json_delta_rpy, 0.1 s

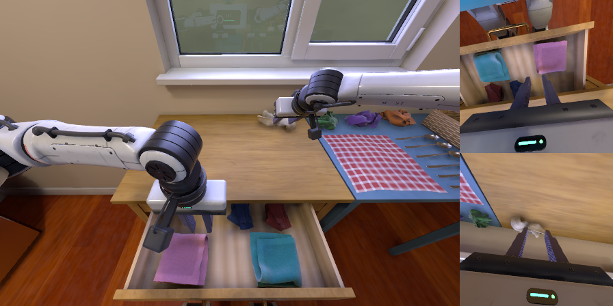R 652 -197 958, 67 -1 -74, -1 100 -2, 46. L 299 70 889, 1 -1 -100, 2 100 0, 30. Base. Head 0 45. Camera 151 0 1289, 71 0 -71, 0 -100 0

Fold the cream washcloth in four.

{"right": {"position": {"x": 4.7, "y": 1.6, "z": -1.6}, "rotation": {"roll": -1.4, "pitch": -0.3, "yaw": 1.4}, "grip": 0.33}, "left": {"position": {"x": 5.1, "y": 5.5, "z": 5.7}, "rotation": {"roll": -0.8, "pitch": -2.2, "yaw": -0.8}}}
